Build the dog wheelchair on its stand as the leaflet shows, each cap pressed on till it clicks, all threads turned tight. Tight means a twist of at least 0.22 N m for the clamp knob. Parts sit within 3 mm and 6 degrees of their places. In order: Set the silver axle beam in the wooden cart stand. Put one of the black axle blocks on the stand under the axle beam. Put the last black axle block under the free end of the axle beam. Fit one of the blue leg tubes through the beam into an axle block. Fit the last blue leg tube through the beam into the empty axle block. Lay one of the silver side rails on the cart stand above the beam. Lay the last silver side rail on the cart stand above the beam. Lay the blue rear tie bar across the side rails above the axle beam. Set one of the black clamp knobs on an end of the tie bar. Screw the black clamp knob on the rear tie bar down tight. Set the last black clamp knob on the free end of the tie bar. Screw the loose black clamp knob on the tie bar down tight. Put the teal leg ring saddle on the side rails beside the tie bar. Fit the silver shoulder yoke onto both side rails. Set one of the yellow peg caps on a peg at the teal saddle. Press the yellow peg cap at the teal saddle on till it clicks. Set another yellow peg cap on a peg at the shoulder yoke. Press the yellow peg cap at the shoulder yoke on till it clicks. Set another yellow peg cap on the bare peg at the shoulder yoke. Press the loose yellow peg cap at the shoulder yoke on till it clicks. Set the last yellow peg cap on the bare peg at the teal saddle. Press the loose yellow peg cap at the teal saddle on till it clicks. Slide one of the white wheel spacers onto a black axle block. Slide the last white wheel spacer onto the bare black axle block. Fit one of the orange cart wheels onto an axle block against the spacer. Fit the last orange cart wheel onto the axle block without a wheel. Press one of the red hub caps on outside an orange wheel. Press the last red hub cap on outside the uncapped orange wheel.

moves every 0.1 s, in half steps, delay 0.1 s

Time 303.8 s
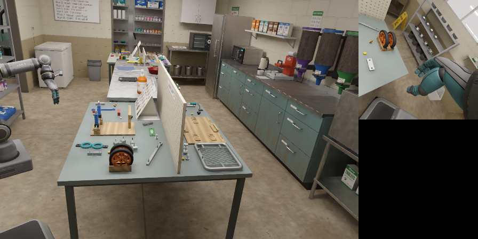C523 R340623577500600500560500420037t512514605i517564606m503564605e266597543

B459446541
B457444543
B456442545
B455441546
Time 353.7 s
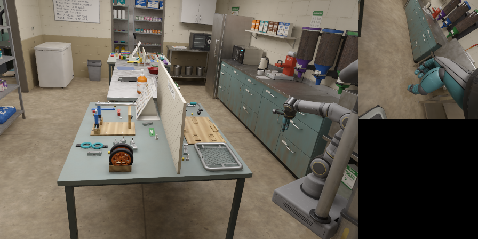C523 R670650603500600500549500587031t513517605i518561605m503561605e705597515

B527441564
B526444560
B524448556
B522452552
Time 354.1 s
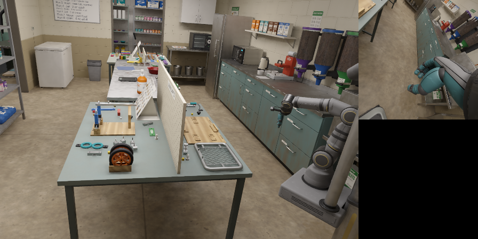C523 R667650618500600500533500595031t513517605i518561605m503561605e717597538

B519456547
B517460543
B515464538
B513469533
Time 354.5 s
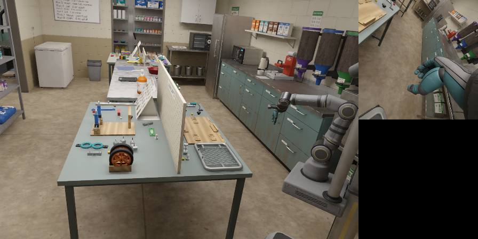C523 R664650629500600500520500598031t513517605i518561605m503561605e723597555

B511474527
B509480522
B506485516
B504490510
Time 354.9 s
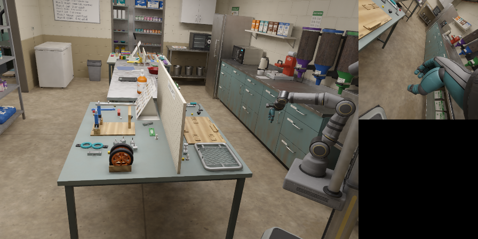C523 R661650634500600500514500599031t513517605i518561605m503561605e726597565

hold
hold
hold
hold
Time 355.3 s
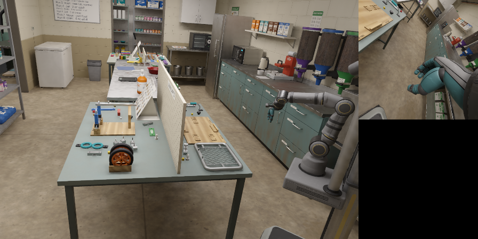C523 R661650634500600500513500599031t513517605i518561605m503561605e726597566

hold
hold
B502498501
B505494502
B508489503
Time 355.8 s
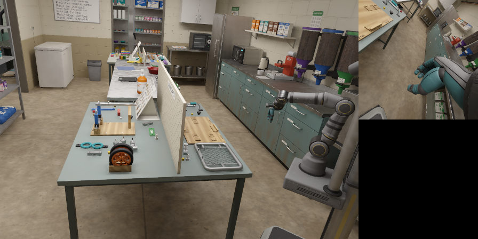C523 R661650635500600500513500599031t513517605i518561605m503561605e726597567

B512485504
B516481505
B520476506
B523471508
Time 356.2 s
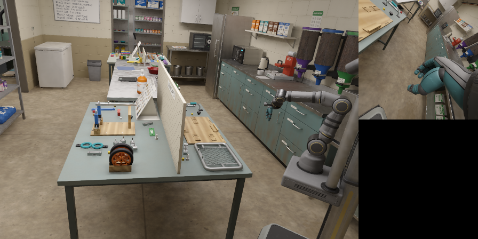C523 R659650643500600500511500599031t513517605i518561605m503561605e725597577

B527468509
B530464510
B533461511
B535457512
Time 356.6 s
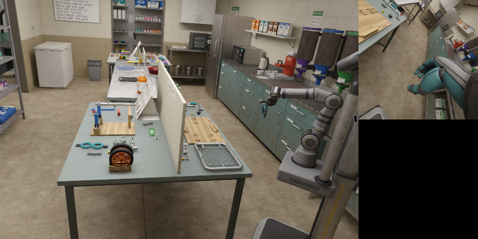C523 R655650659500600500509500600031t513517605i518561605m503561605e722597596

B538454513
B540451514
B543449515
B544446515
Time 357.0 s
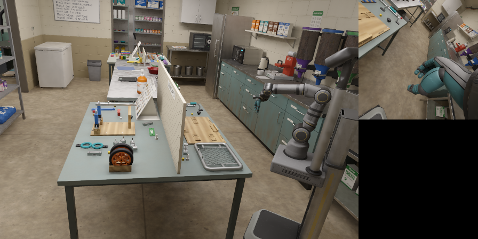C523 R649650681500600500505500600031t513517605i518561605m503561605e718597622

B546445515
B547443516
B548442516
B549441516
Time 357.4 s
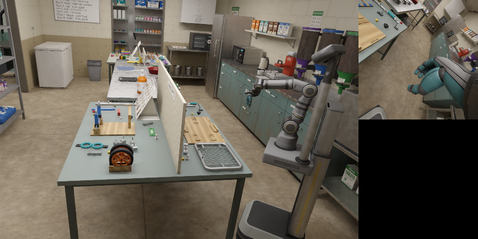C523 R640650708500600500500500600031t513517605i518561605m503561605e712597652

B550441516
B550441517
B549441517
B548442517
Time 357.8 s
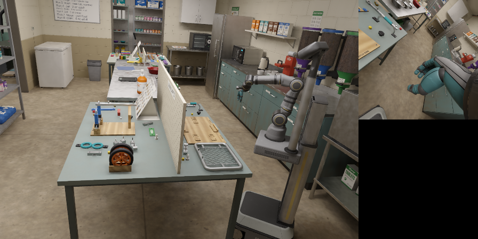C523 R631650732500600500496500600031t513517605i518561605m503561605e706597675

B547443516
B547444515
B545446515
B543448515
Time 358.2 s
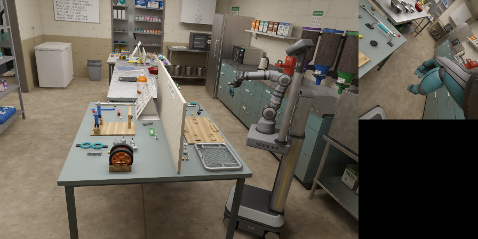C523 R618650762500600500491500600031t513517605i518561605m503561605e695597712

B541450514
B539453513
B537456512
B534459512
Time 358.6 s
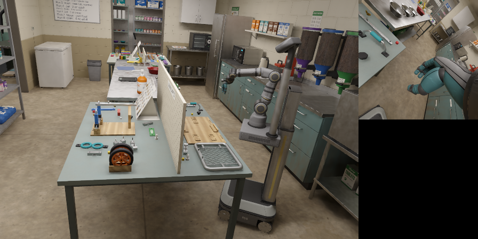C523 R609650782500600500487500599031t513517605i518561605m503561605e689597731

B531462511
B528466509
B525470508
B521475507
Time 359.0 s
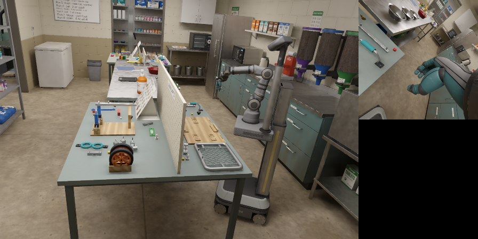C523 R599650800500600500484500599031t513517605i518561605m503561605e680597754

B517479506
B513483505
B510488504
B507492502
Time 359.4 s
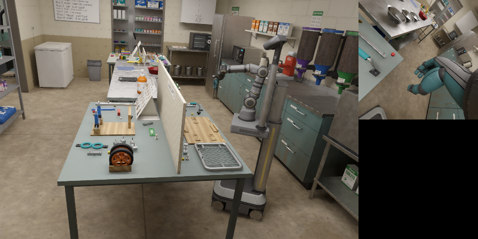C523 R594650809500600500482500598031t513517605i518561605m503561605e676597763

hold
hold
hold
hold
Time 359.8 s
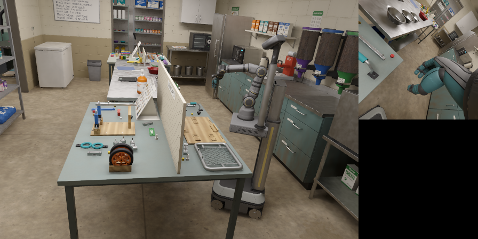C523 R593650810500600500482500598031t513517605i518561605m503561605e676597764

hold
R481508506
R459516511
R427530517
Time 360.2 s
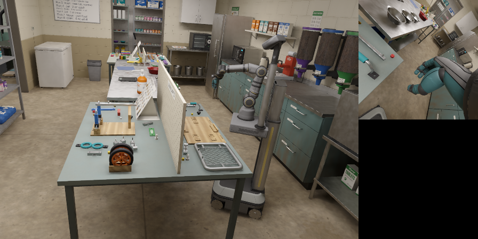C523 R592651810500600500482500598031t513517605i518561605m503561605e675597764

R403540523
R388548527
R378552529
R374554531
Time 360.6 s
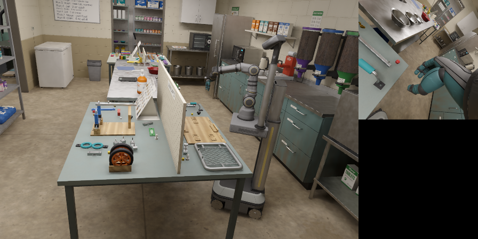C523 R577657814501600500482500598031t513517605i518561605m503561605e661596767

R370554532501498502500
R370554532
R372554531
R371554530
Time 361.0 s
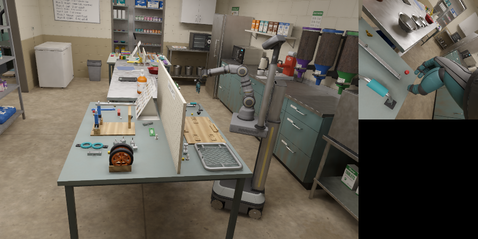C523 R553667819501600500482500598031t513517605i518561605m503561605e634603774

R371554530
R371556530
R378560529
R396572526
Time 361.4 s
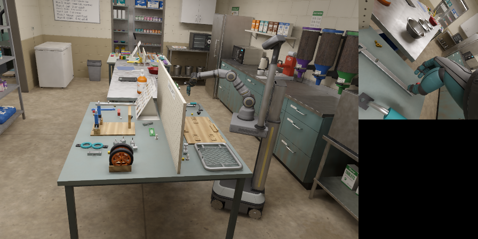C523 R535675823501600500482500598031t513517605i518561605m503561605e619613777

R422584520
R452580514
R475566508
R491540504
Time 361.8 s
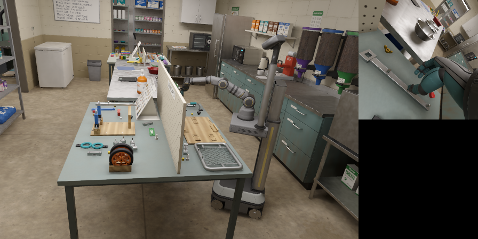C523 R522689826501600500482500598031t513517605i518561605m503561605e605634781

hold
hold
hold
hold
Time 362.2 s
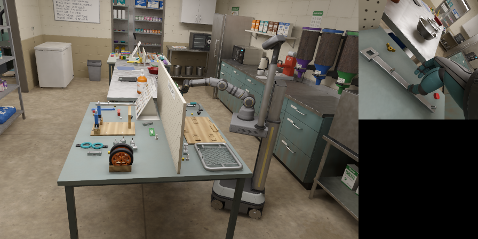C523 R521692826500600500481500598031t513517605i518561605m503561605e604635781

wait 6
R503498501
hold
hold
hold
hold
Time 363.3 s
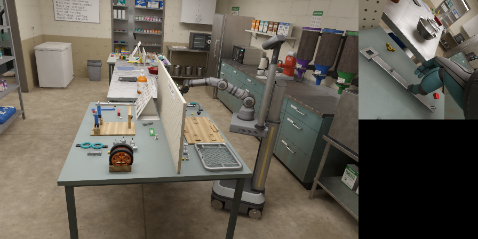C523 R522691826500600500482500598031t513517605i518561605m503561605e605634781

R499520503
R499540503
R499556503
R499558503
R498552501
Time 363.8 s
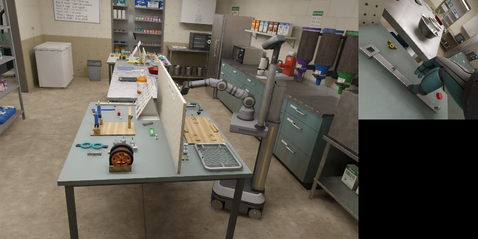C523 R521696826500600500482500598031t513517605i518561605m503561605e604636781

R500546500
R500532500
hold
hold
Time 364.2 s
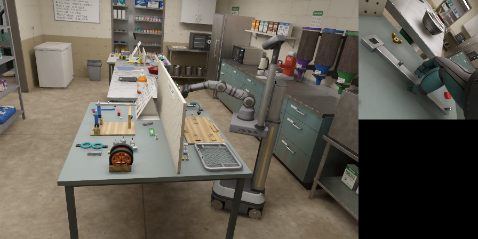C523 R521705826500600500482500598031t513517605i518561605m503561605e603639781

hold
hold
Rt500507500i500495500m500495500
hold
Rt500506500i500495500m500495500
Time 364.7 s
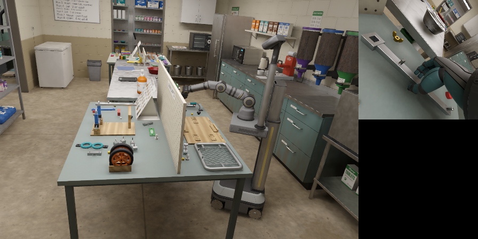C523 R521705826500600500482500598025t513521605i518559605m503558605e603639781

Rt500505500i500495500m500495500
Rt499505500i500495500m500495500
Rt499505500i500495500m500495500
Rt500500499i500494500m500499500
